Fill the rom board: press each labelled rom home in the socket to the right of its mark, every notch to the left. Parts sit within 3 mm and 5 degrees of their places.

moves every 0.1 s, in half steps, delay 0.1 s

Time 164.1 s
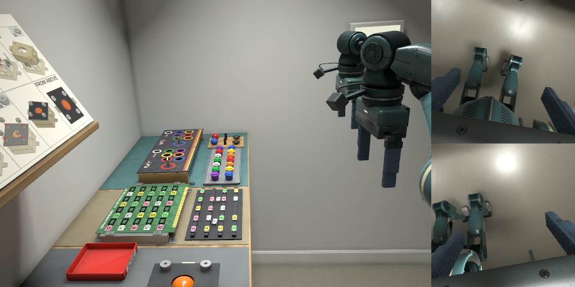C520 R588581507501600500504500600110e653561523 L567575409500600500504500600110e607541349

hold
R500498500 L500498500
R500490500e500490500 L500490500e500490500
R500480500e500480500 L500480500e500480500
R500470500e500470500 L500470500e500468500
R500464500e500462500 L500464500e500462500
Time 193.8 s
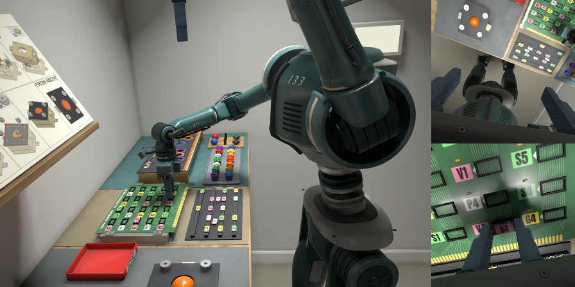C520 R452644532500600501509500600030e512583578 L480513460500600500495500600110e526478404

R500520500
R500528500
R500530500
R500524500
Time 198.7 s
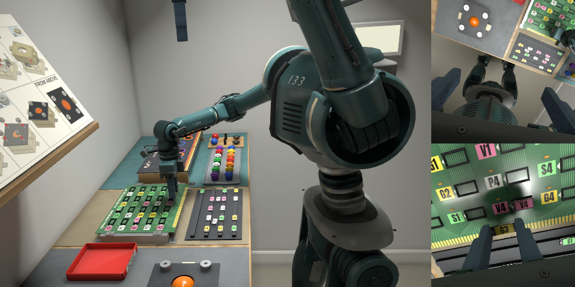C520 R454639524501600500509500600031e510583576 L480513460500600500495500600110e526478404

R401500528
R403502527
R403502527
R401504528
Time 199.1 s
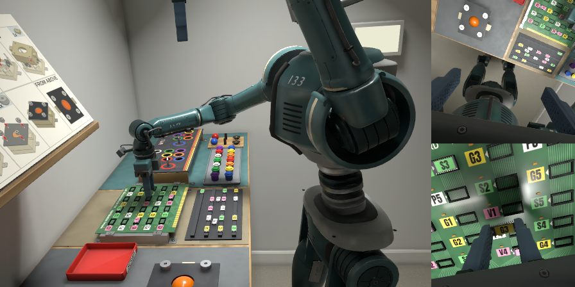C520 R434639530501600500509500600030e500582568 L480513460500600500495500600110e526478404

R405508527
R425514521
R445518516
R471514510
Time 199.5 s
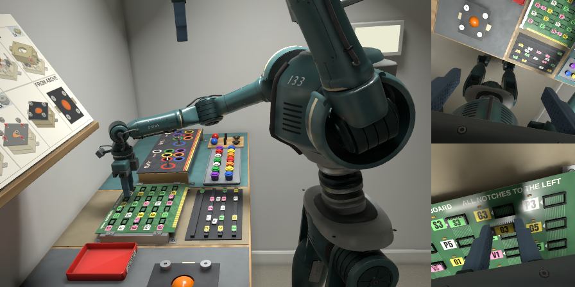C520 R416641534501600500509500600030e489579555 L480513460500600500495500600110e526478404

R491506504500498502500
hold
hold
R500508500501500502500
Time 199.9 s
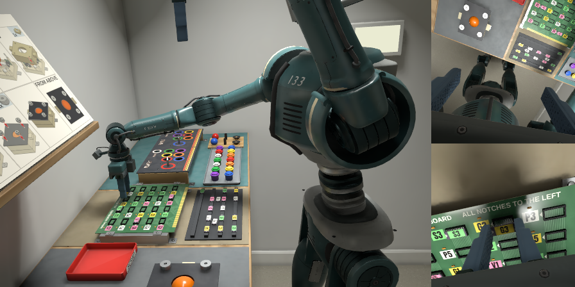C520 R414642535500600500508500600030e487578551 L480513460500600500495500600110e526478404

R498516501
R500518502
R500516500
R500522500
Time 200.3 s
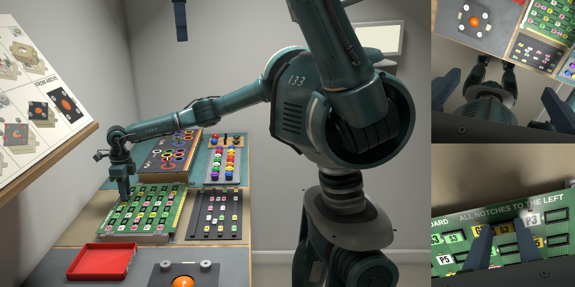C520 R414645535499600500508500600030e487579551 L480513460500600500495500600110e526478404

R500528500
R500530500
R500526500
R500512500
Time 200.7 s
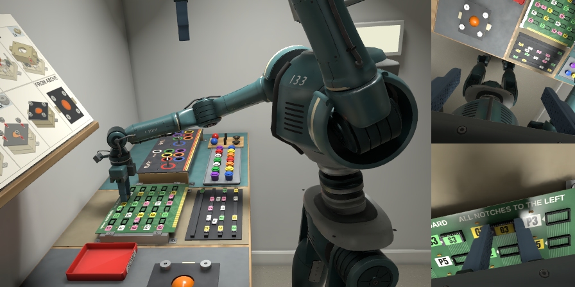C520 R414646535499600501508499600030e486579549 L481512460500600500495500600110e526478404

R500498500
R500496500
R500494500
hold
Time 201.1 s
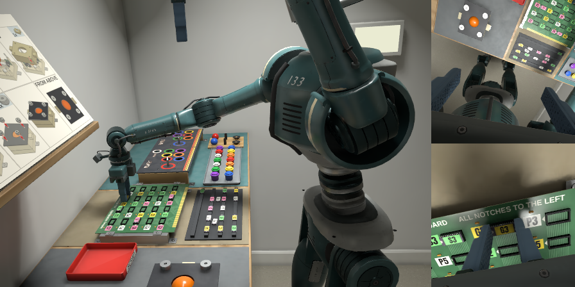C520 R414646535499600501508499600030e487579550 L480513460500600500495500600110e526479404

hold
R500494500500502500512
hold
hold
hold
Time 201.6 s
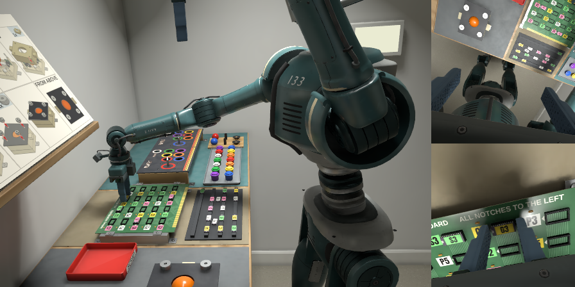C520 R413645535499600501509499600040e487578550 L480513460500600500495500600110e526478404

R500502500
R500490500
R506480499
R534478506
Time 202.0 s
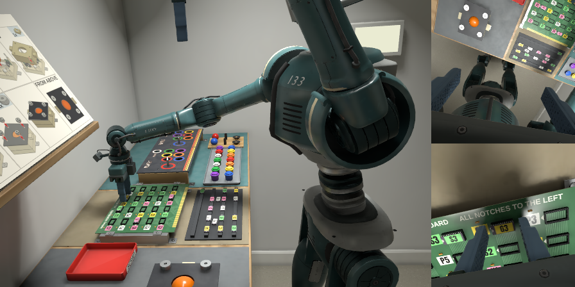C520 R414644535499600501509499600042e487578551 L480513460500600500495500600110e526478404

R565486513e553520572
R588492519
R596496518
R600500519
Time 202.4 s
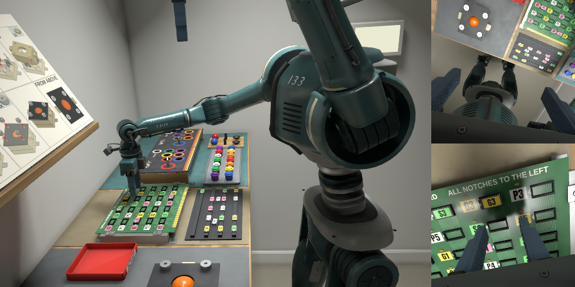C520 R425641538499600501509499600042e496581564 L480513460500600500495500600110e526478404

R603500518
R600502519
R600502519499498498500
R600502519
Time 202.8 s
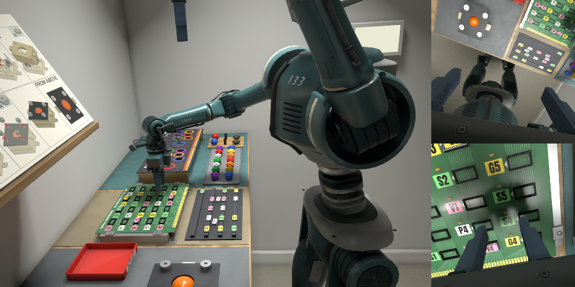C520 R446640542499600501509499600042e511580579 L480513460500600500495500600110e526478404

R601502517
R599508517
R594514518
R575522513
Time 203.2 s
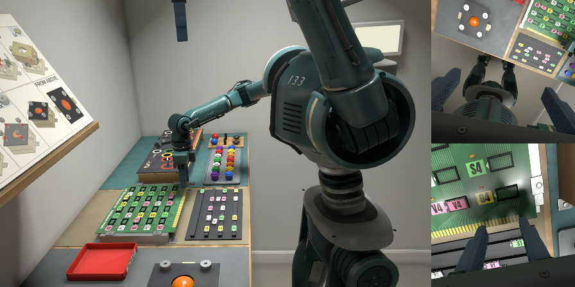C520 R466641546499600500508500600042e526573590 L480513460500600500495500600110e526478404

R549526509
R522520503
hold
hold
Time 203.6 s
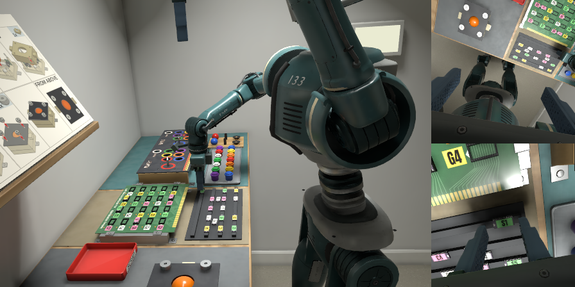C520 R478645548499600500508500600042e533567594 L480513460500600500495500600110e526478404

hold
R502514500
R502528500
R502528500
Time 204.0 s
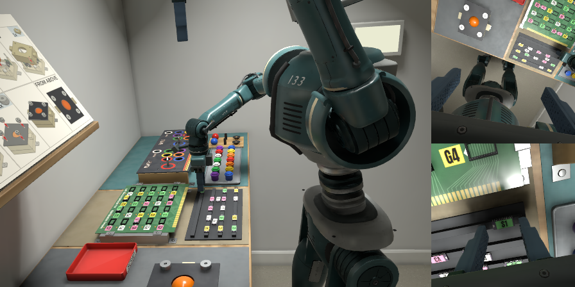C520 R478647548500600500508500600042e533568594 L480513460500600500495500600110e526478404

R500516502
hold
R500502500
R500500498500502500472
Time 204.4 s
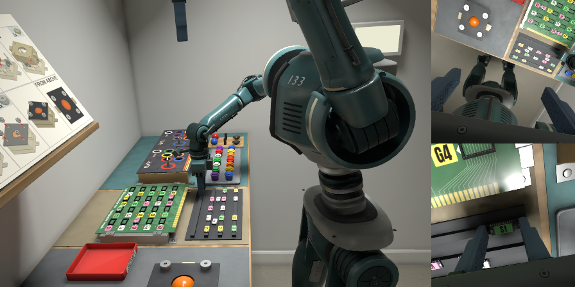C520 R478650548500600500508500600042e533570593 L480513460500600500495500600110e526478404

hold
hold
hold
R500498500
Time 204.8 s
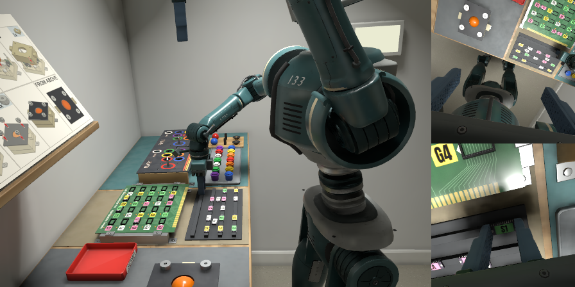C520 R478650548500600500509500600031e533570593 L480513460500600500495500600110e526478404

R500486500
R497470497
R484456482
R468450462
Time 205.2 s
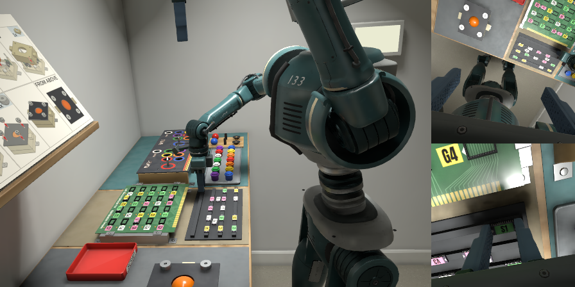C520 R478646547500600500509500600030e533568594 L480513460500600500495500600110e526478404

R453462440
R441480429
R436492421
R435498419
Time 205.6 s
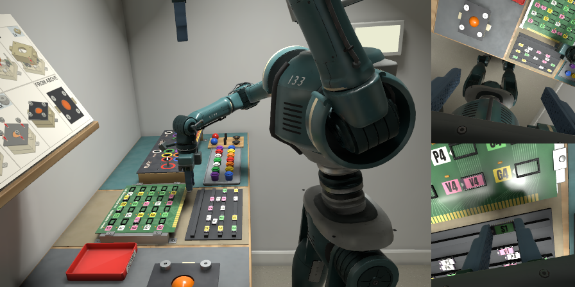C520 R467640535500600500509500600031e524576588 L480513460500600500495500600110e526478404

R435504419500498500500
R436508421
R449512439
R465518457
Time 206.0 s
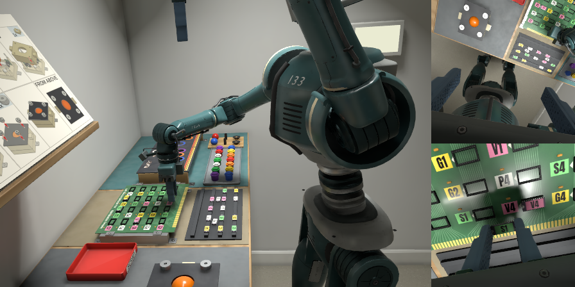C520 R454641518500600500508500600031e508585574 L480513460500600500495500600110e526478404

R482512479
hold
R500500500
hold
R500502500
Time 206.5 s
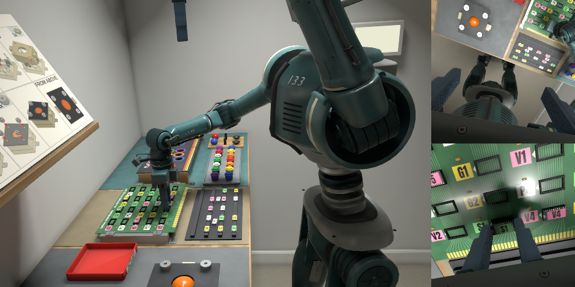C520 R451643514500600500508500600030e504587568 L480513460500600500495500600110e526478404

R500508500
R500514500500502500500
R500516500
R500516500
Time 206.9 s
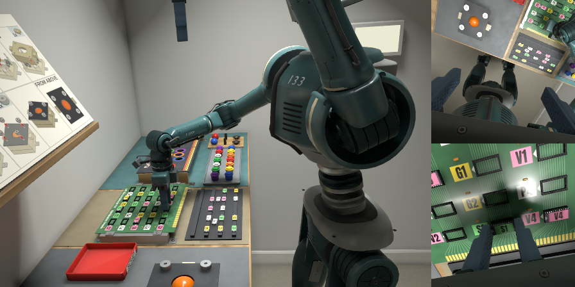C520 R451644514500600500509500600030e504588568 L480513460500600500495500600110e526478404

R500520500
R500528500
R500530500
R500526500
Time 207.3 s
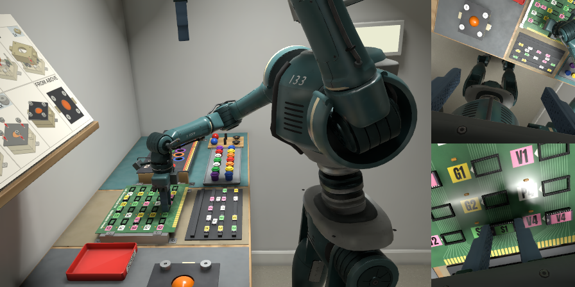C520 R451646514499600500509500600031e504588567 L481512460500600500495500600110e526478404

R500512500
R500498500
R500494500
hold
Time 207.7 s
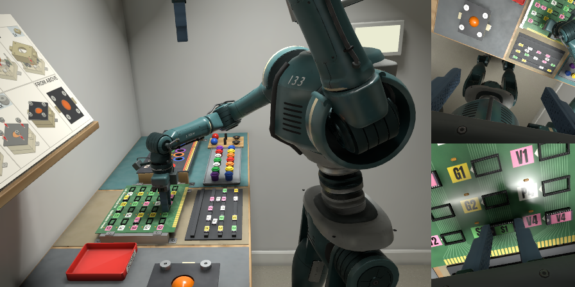C520 R451646514500600500509500600030e504588567 L480513460500600500495500600110e526479404

R500494500
hold
R500494500500500500512
hold
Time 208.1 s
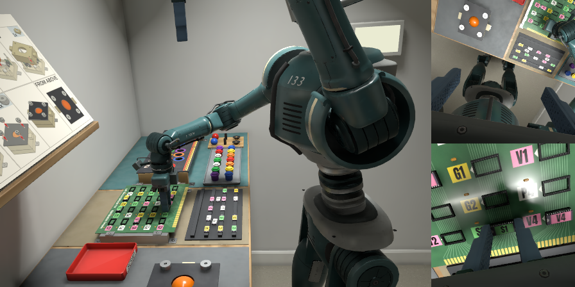C520 R451646514500600500509500600030e504588568 L480513460500600500495500600110e526478404

hold
hold
R500500500
R500490500
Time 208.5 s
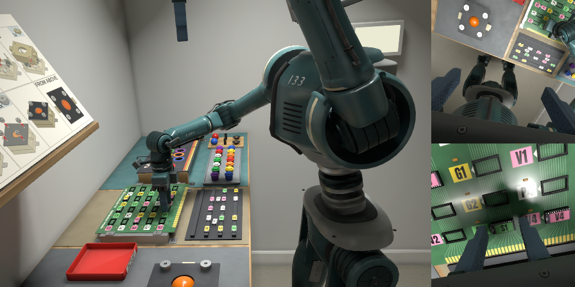C520 R451645514500600500509500600042e504588568 L480513460500600500495500600110e526478404

R505480497
R525480479
R548486460
R564492445
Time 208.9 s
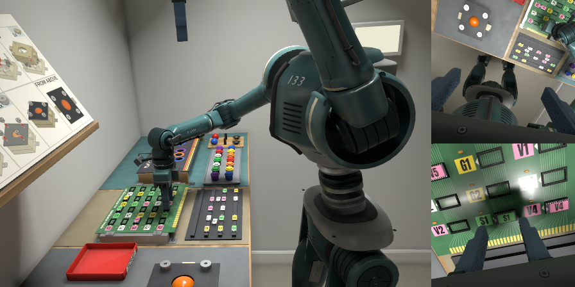C520 R454641511500600500509500600042e504587568 L480513460500600500495500600110e526478404

R571498441e508524485
R574500437e507530481
R572502439
R572508439
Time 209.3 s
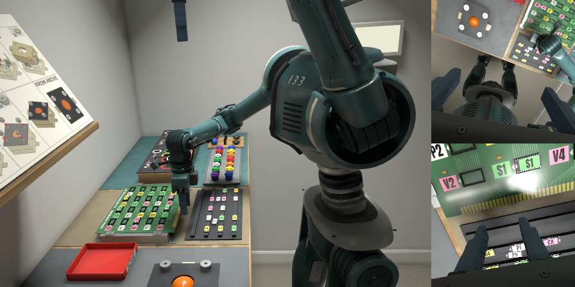C520 R469640499499600500509500600042e505591566 L480513460500600500495500600110e526478404

R569516442500498498500
R553522457
R534526471
R516518485
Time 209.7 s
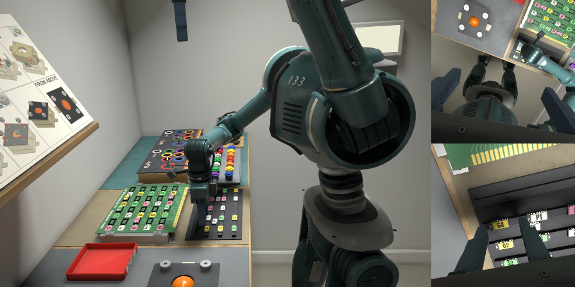C520 R482644488500600501509500600042e505597560 L480513460500600500495500600110e526479404

R505508495
hold
hold
R498514500
R496526499
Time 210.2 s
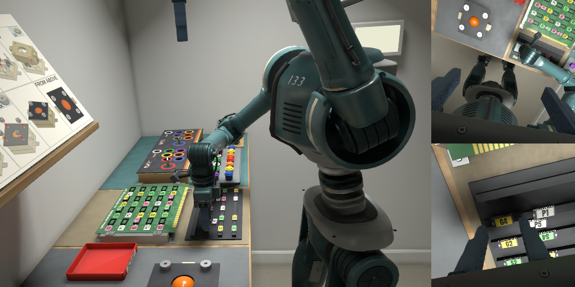C520 R483645487500600500509500600042e506598559 L480513460500600500495500600110e526479404

R498526500
R500516500
hold
hold
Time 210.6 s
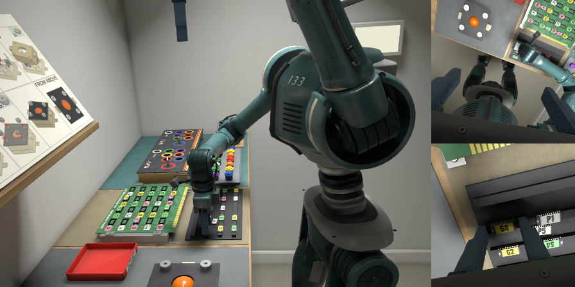C520 R483650487500600500509500600042e507599558 L480513460500600500495500600110e526479404

R498500500500502500472
hold
hold
hold
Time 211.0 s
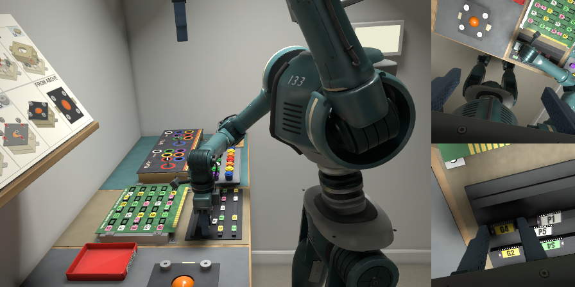C520 R483650487500600500509500600034e507600558 L480513460500600500495500600110e526479404

hold
hold
R500496500
R500484500
R499470506
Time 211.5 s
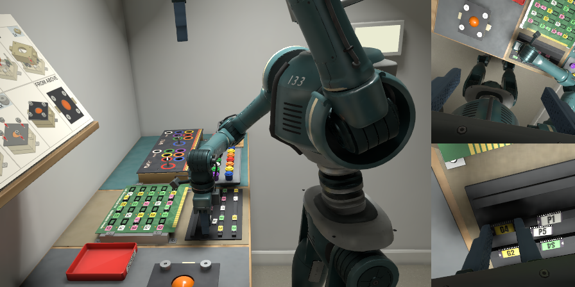C520 R483650487500600500509500600030e507599558 L480513460500600500495500600110e526479404

R490458524
R478452550e505472538
R466462574e516464555
R460480591e526460564
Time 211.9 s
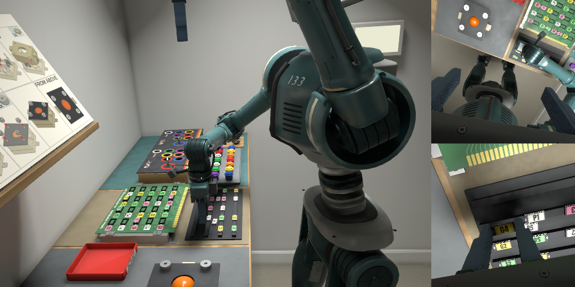C520 R480642492500600500509500600030e506596562 L480513460500600500495500600110e526478404

R456492599
R456498599
R456500599
R456500599
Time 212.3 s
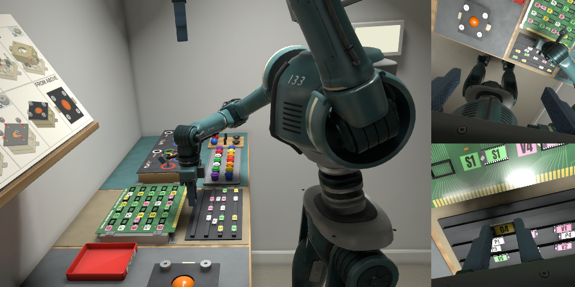C520 R471639512500600500509500600030e512587575 L480513460500600500495500600110e526478404

R456498601500500502500
R457500597
R456502599
R457506595
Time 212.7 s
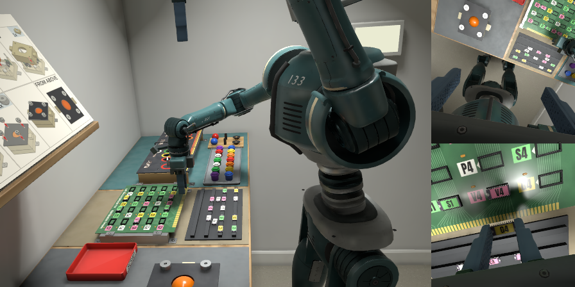C520 R462639532500600500509500600030e518579583 L480513460500600500495500600110e526478404

R465512578
R475518554
R487514528
hold
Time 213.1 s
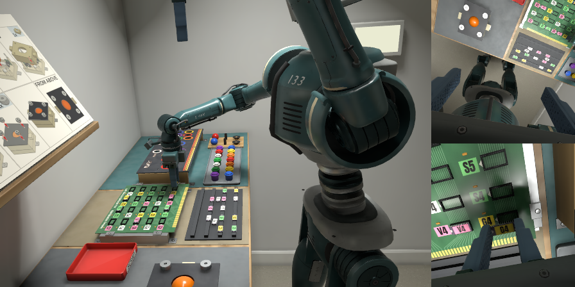C520 R455642549500600500509500600030e519576586 L480513460500600500495500600110e526478404

hold
hold
hold
R502508499498498500500
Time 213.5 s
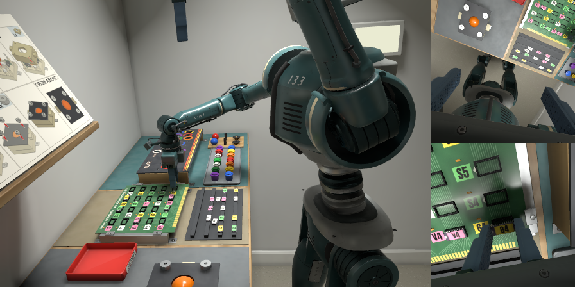C520 R454643550500600500509500600030e519576586 L480513460500600500495500600110e526478404

R502516499
R500518500
R498516500
R500520498
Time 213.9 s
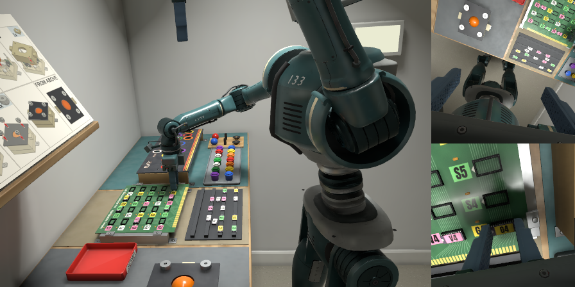C520 R454645550500600499508501600030e520577585 L480513460500600500495500600110e526478404

R500528500
R500530500
R500526500
R502512499
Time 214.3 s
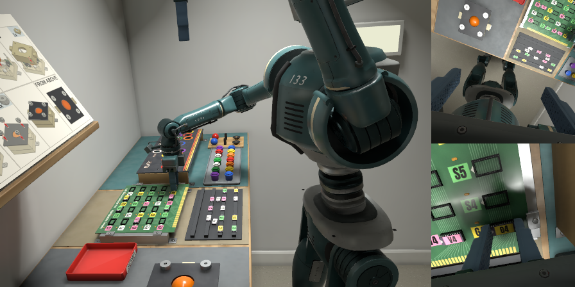C520 R454646550500600500508500600030e519578585 L481512459500600500495500600110e526478404

R502498499
R502496499
R500494498
hold
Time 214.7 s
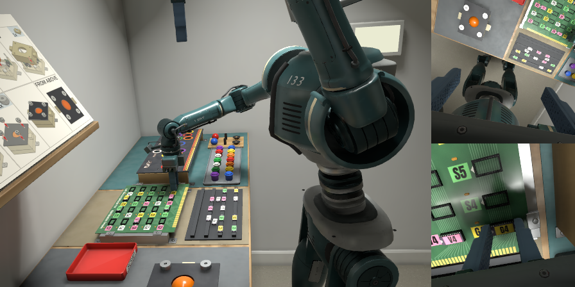C520 R454646550500600500508500600030e520577585 L480513460500600500495500600110e526478404

hold
R500494498500500500512
hold
hold
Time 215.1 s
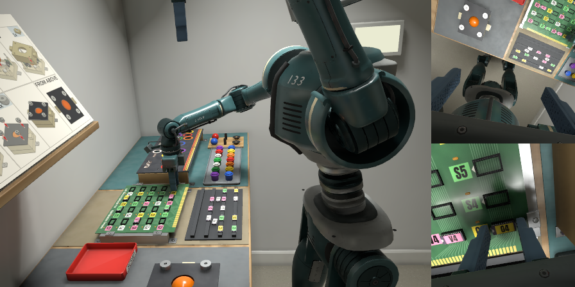C520 R454645549500600500508500600041e519577585 L480513460500600500495500600110e526478404

hold
R500500502
R500490500
R503478495
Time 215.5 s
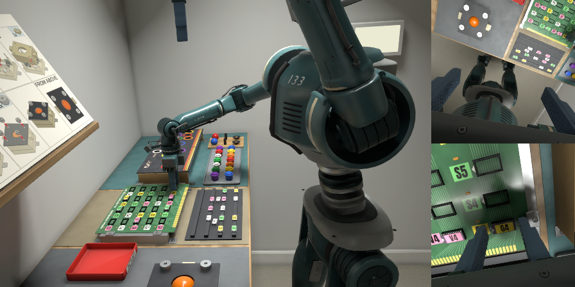C520 R454645550500600500508500600042e520577585 L480513460500600500495500600110e526478404

R519478472
R536486445
R547494423
R551498413
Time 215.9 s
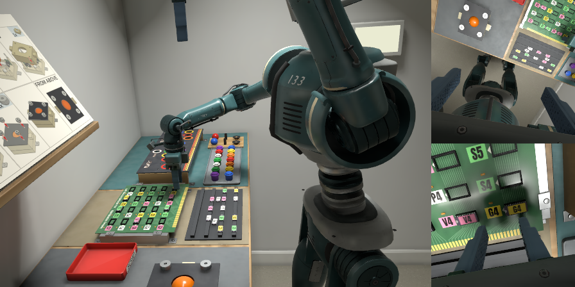C520 R459641542500600500508500600042e520576586 L480513460500600500495500600110e526478404

R553500414
R554500412
R554500412
R555502412
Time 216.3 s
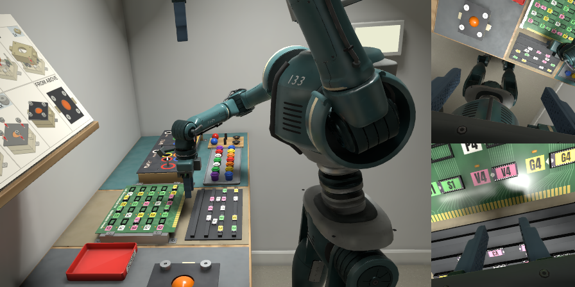C520 R470640524499600500509500600042e518580583 L480513460500600500495500600110e526478404

R554508412e480546461
R550514417500500498500e482550455
R540520435
R527524457
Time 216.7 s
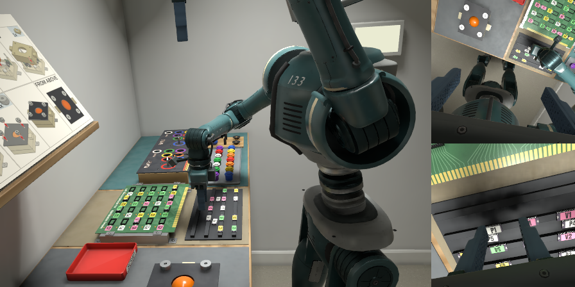C520 R481642506500600500509500600042e514589575 L480513460500600500495500600110e526478404

R513518478
R504508493
hold
hold
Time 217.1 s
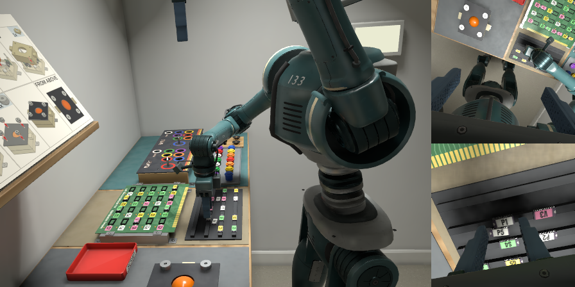C520 R484645502500600500509500600042e513593571 L480513460500600500495500600110e526478404

R500514502
R500528502500502500500
R502528500
R500516500
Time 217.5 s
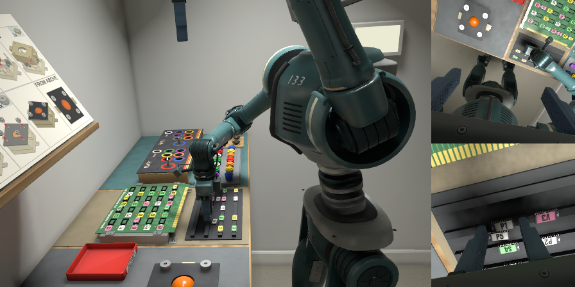C520 R484649502500600500509500600042e514594571 L480513460500600500495500600110e526478404

R500506500
hold
hold
R500500500500500500472
hold
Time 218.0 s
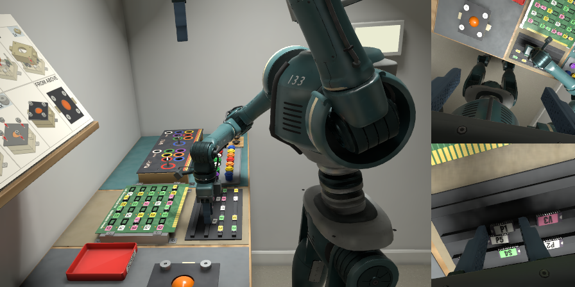C520 R484650502500600500509500600042e514594571 L480513460500600500495500600110e526478404

hold
hold
R500498500
R500486500
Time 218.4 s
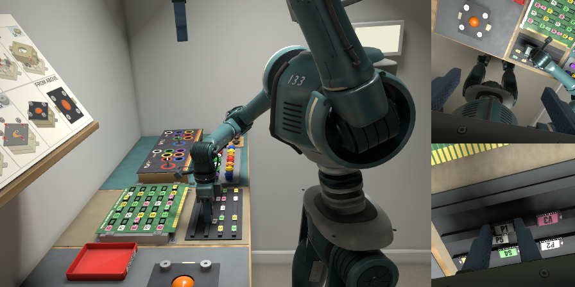C520 R484650502500600500509500600031e514594571 L480513460500600500495500600110e526478404

R496470499
R476456498
R451452499
R425464497
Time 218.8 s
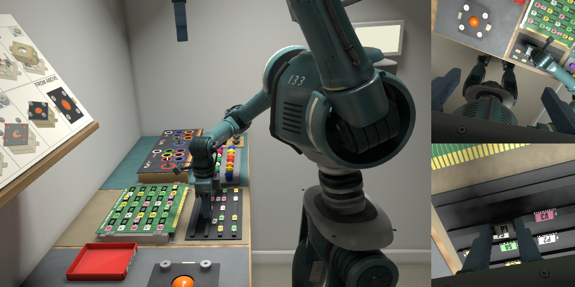C520 R482645502500600500509500600030e513593571 L480513460500600500495500600110e526478404

R409480493
R401490493
R399496495
R400500495500498502500
